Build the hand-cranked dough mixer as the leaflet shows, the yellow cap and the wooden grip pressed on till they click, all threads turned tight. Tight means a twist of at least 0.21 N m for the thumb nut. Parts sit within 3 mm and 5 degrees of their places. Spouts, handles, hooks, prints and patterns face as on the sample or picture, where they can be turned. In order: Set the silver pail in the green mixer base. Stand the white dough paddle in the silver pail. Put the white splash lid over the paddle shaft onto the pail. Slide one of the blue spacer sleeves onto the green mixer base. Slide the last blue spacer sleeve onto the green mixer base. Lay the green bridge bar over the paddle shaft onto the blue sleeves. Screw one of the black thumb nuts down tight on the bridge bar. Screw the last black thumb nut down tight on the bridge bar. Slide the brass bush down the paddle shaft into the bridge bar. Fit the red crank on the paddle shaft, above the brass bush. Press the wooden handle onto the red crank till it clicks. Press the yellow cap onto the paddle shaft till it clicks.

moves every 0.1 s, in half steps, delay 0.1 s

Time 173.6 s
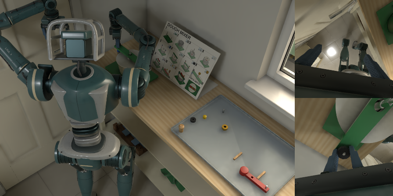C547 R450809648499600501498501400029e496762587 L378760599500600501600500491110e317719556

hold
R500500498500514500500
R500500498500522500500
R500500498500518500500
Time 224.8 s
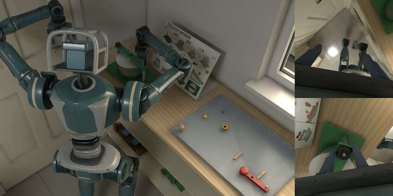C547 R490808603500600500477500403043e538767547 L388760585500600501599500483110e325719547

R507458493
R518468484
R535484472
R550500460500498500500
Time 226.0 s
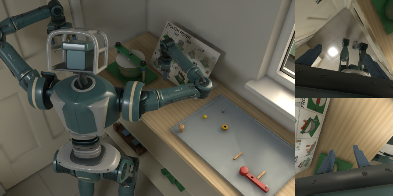C547 R523810575500600500482500402048e559768513 L388760585501600501599500483110e324719547

R579524432498496498500
R579524434500496498500
R577526435500496500500
R577526433500496500500
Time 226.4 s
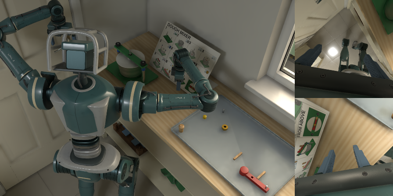C547 R540815561500600501485501401048e563768492 L388760585501600501599500483110e324719547

R577524433
R577524435498496498500
R579526432
R579526432500496500500e484494433
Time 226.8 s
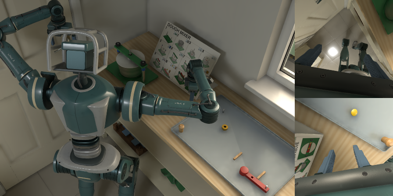C547 R559822545500600500488500401048e561764470 L388760585501600501599500483110e324719547

R579524432500496500500e481496444
R579524432
R577524433500496498500
R577524435
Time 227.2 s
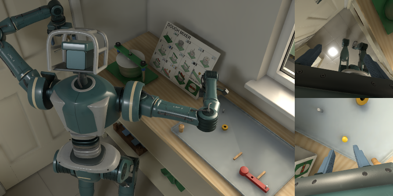C547 R576827531500600500490500400048e557762459 L388760585501600501599500483110e324719547

R577524433500496500500
R571524437498496500500
R564524444
R553524456500498498500e497504494
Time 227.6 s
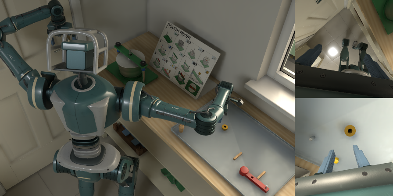C547 R591832518499600500493500400048e555761455 L388760585501600501599500483110e324719547

R537524468e497506494
R522522481e500508498
R511514491e500502500
R504506498500498500500
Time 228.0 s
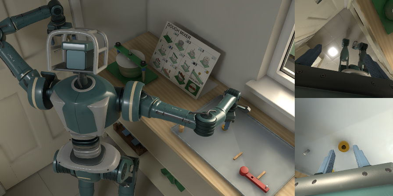C547 R597836513500600500493500400048e555762454 L388760585501600501599500483110e324719547

R500500500
hold
hold
hold
R498504500
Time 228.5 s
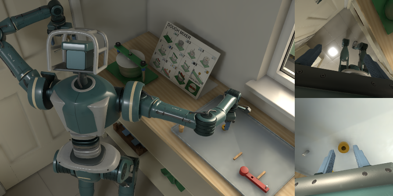C547 R597837513500600500494500400048e555762454 L388760585501600501599500483110e324719547

R498508500
R500510502
R500510502
R500512500
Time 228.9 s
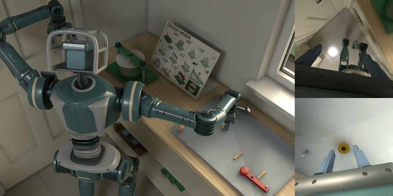C547 R597839513500600500494500400048e555762455 L388760585500600501599500483110e324719547

R500512500
R500512500
R498512500
R500512502
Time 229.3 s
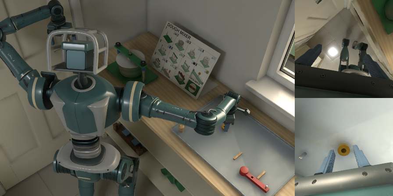C547 R597841513500600500494500400048e555762456 L388760585500600501599500483110e325719547

R500510502
R500508500
hold
hold
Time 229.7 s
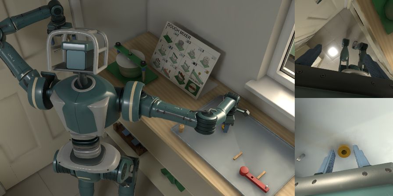C547 R597843514500600500494500400048e556762456 L388760585500600501599500483110e325719547

R500500500500500500460
R500500500500500500460
R500500500500500500460
R500500500500500500463
hold
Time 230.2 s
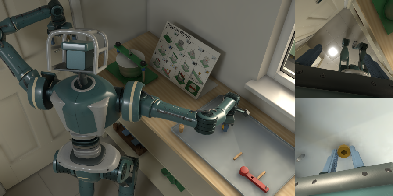C547 R597843514500600500494500400030e556762456 L388760585500600501599500483110e324719547

hold
hold
hold
R495480505
R485462512
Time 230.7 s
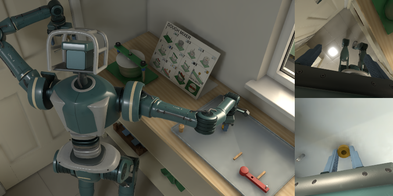C547 R597842514500600500494500400029e555762456 L389760585500600501599500483110e324719547

R467454530
R449458548
R434464560
R425468567e510508521
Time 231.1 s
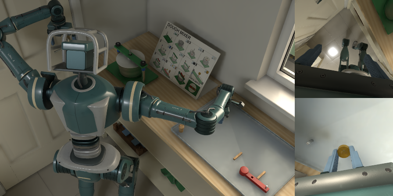C547 R587833523500600500494500400029e556761456 L388760585500600501599500483110e325719547

R420470574e513512527
R420470574e516512536
R422470572
R422468572
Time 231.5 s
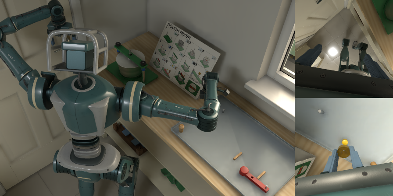C547 R570826538500600500494500400029e559763464 L388760585500600501599500483110e325719547

R420468572
R420470574
R420470574
R422470572
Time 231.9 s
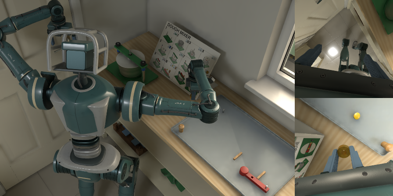C547 R552819553501600499494499400029e562766479 L388760585500600501599500483110e325719547

R422468572
R420468572
R420470572e495502597
R422470572502502502500e489496596
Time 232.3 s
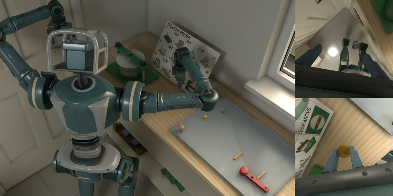C547 R535812568501600499494499400029e562768499 L388760585500600501599500483110e324719547

R422470572e481492599
R422470572500500500500e473496600
R422468572
R422470570
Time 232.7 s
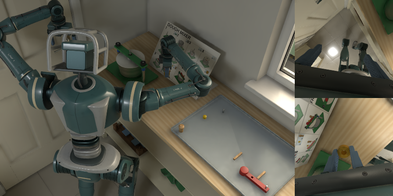C547 R518806583500600499494499400029e556767521 L388760585500600501599500483110e325719547

R422470570
R422468572
R424470571
R422470570e434464574
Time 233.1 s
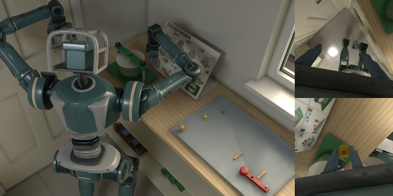C547 R501799598500600499494499400029e544764540 L388760585500600501599500483110e325719547

R422470572e427458569
R424468571e421464564
R423470569
R425470567
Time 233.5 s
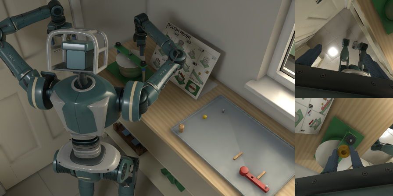C547 R486793611500600499494499400029e531757551 L388760585500600501599500483110e324719547

R433476562
R444482553
R460496539
R475508525
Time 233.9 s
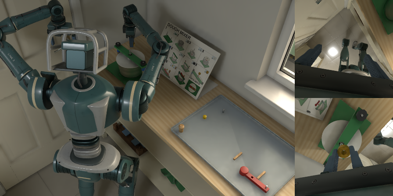C547 R471789624500600499494499400029e509752562 L388760585500600501599500483110e324719547

R489508511
R496504504
hold
hold
hold
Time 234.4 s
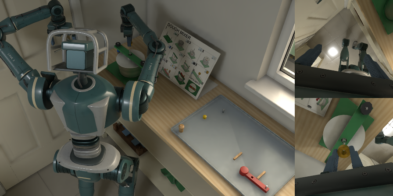C547 R470790626500600500494500400029e506753563 L388760585500600501599500483110e324719547

R500504498
R500508498
R502512500
R502512500
R500510500
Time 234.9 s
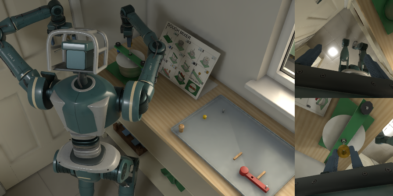C547 R470792626500600500494500400029e507754563 L388760585501600501599500483110e324719547

R500510500
R500510500
R500510500
R500510500
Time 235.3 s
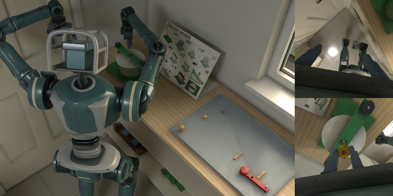C547 R470794626500600500494500400029e508755563 L388760585500600501599500483110e324719547

R500512500
R500512500
R500510500
R500510500
